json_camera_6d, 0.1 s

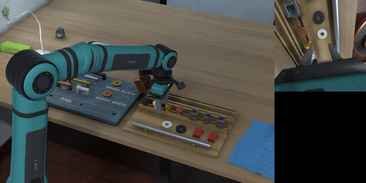R 98 56 1806, 1 81 59, -43 53 -73, 54. Camera 1935, -2 -81 -58
{"arm": {"position": [0.098, 0.056, 1.806], "rotation": [0.901, 0.245, -0.357, -0.433, 0.532, -0.728], "gripper": 0.054}}

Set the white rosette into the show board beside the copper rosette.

{"arm": {"position": [0.117, 0.082, 1.795], "rotation": [0.901, 0.239, -0.362, -0.434, 0.528, -0.730], "gripper": 0.054}}
